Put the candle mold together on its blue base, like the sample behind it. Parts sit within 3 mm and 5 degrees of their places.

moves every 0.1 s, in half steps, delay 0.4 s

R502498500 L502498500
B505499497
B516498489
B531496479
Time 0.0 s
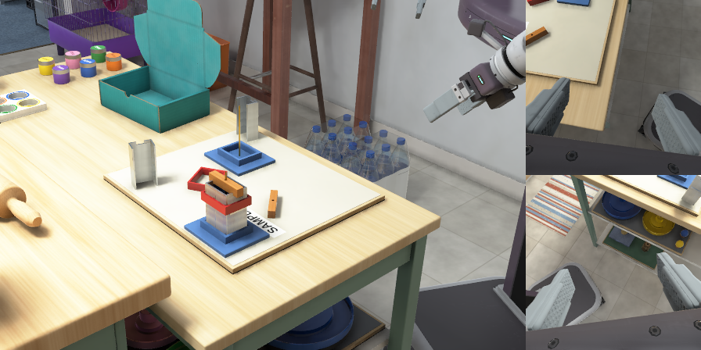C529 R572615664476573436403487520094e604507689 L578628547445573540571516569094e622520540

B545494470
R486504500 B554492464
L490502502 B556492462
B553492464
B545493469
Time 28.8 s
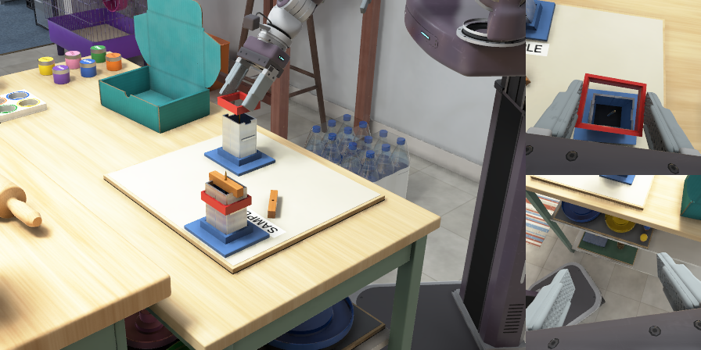C529 R542615676466573441408487537094e578507694 L482641583450575457436500577068e562555594

L502500500
L500504500
L500508502502502502500
L501510504
L502510502e494502503
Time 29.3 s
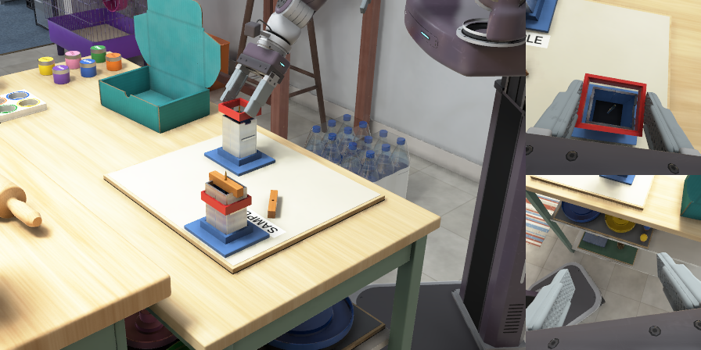C529 R542615675466573441408487537094e578507694 L482643583450575457435500576068e562555594

L502510500e492500503
L502510498e494502501
L502510498e494504501
L502510500e494504503
L502510500e494504503
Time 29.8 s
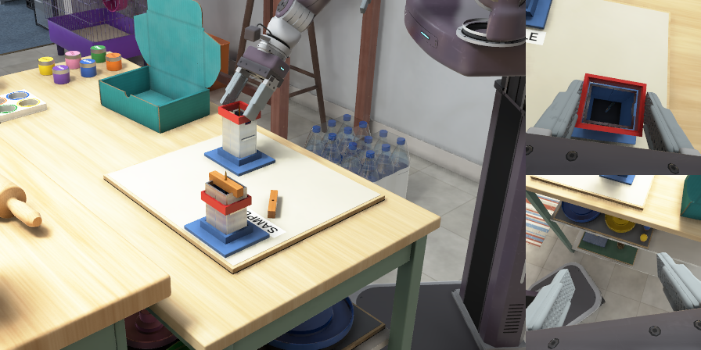C529 R542615675466573441408487537094e578507694 L482646584449575458435499576068e561556594

L502510500e494504503
L502508498e494504501
L502510498e494504501
L502510500e494504503
L502510500e494504503
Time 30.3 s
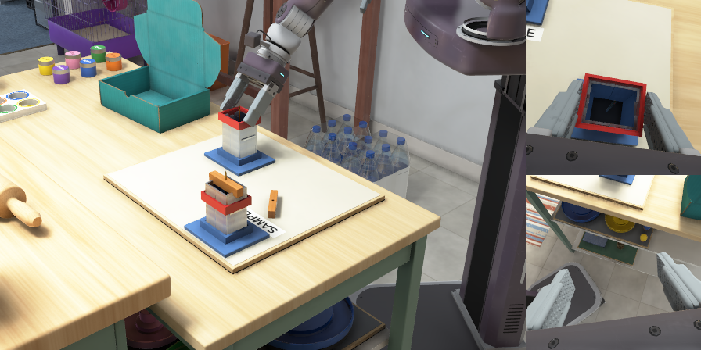C529 R542615675466573441408487537094e578507694 L482649584449575458435499576068e559558595

L502510500e494504503
L502510498e492504501
L502510498e494506501
L502510500e496508501
L502510500e498510500
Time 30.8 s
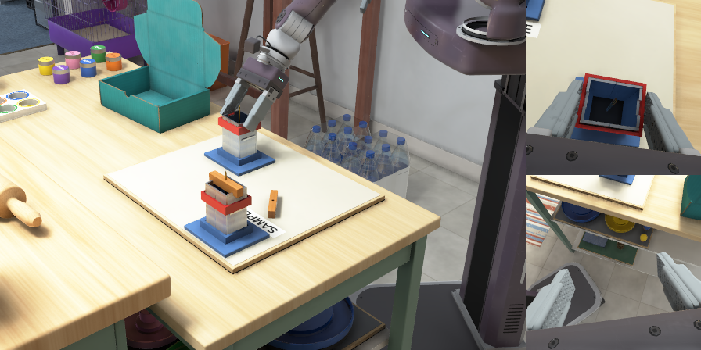C529 R542615675466573441408487537094e577507694 L482652584449575458435499576068e557559595

L502506500e498506500
Le500506500
L502498498
hold
hold
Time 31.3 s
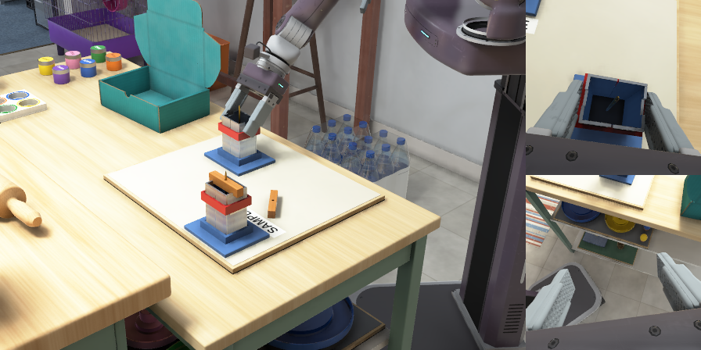C529 R542615675466573441408487537094e578507694 L482654584449575458435499576068e556560596

hold
hold
hold
L502498500500500502519
hold
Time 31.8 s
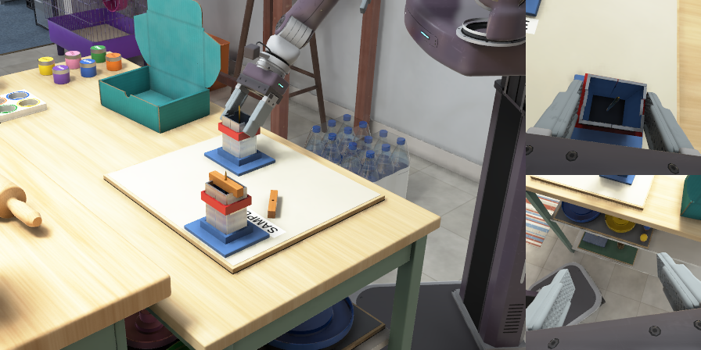C529 R542615675466573441408487537094e578507694 L482654584449575458435499576068e557560595

L502498500500500500500
hold
hold
hold
Re502500500 L504476497504504497507e499470494
Re504500499 L505452495505510493500e502440488
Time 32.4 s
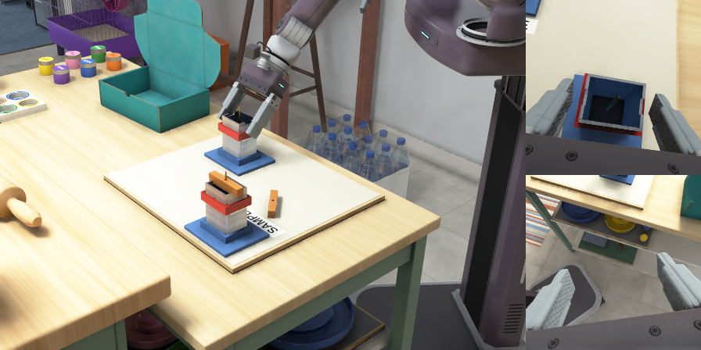C529 R542615675466573441408487537094e578507694 L482654584449575458435499576087e557560596

L514434484509518489500
L522430471512524484500
L536438451512528482500
L545454433510530483500
L552478420508530483500
L553498416506530487500
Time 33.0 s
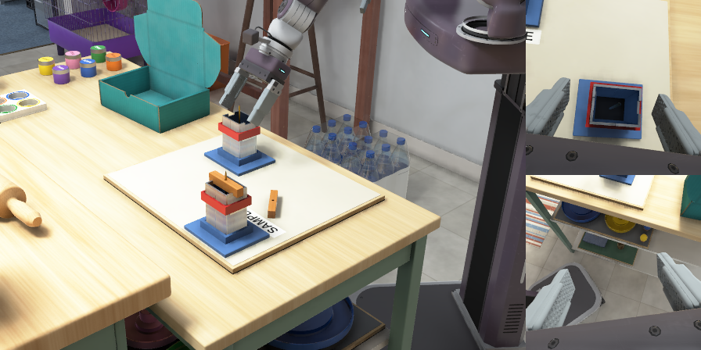C529 R542615676466573441408487537094e578507694 L484642581450581469445499583094e559545590

L553516414505530491500
L551526416501532496500
L546536419499530504500
Re498500500 L540544426498528512500e548558455
Re496500501 L532548437497526521500e545568462
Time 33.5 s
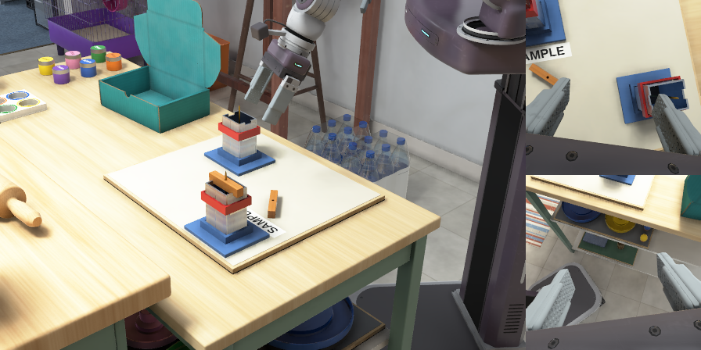C529 R542615675466573441408487537094e578507694 L496638561455588487470498595094e563531575

Re496500501 L523548446497524525500e529564458
Re496500503 L514546456498522529500e510560452
L507546465498518529500
L501546476499512522500e486554455
Re496500503 L496540486500508516500e481544464
